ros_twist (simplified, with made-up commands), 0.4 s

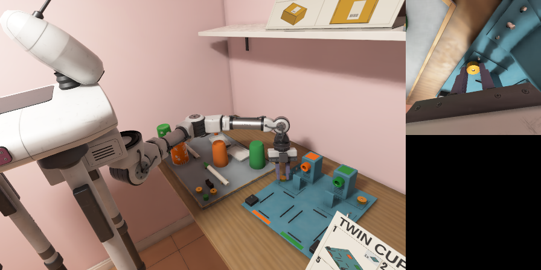R 795 -142 836, -19 -24 -95, 80 -60 -1, 26. Base. Camera 202 -700 1508, 37 80 -48, 86 -48 -15

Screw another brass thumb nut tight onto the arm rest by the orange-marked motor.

twist: {linear: {x: 0.000, y: 0.000, z: 0.000}, angular: {x: 0.00, y: 0.00, z: 0.00}}
gripper: {position: 0.041}
cmd_vel: {linear: {x: 0.000, y: 0.000}, angular: {z: 0.000}}
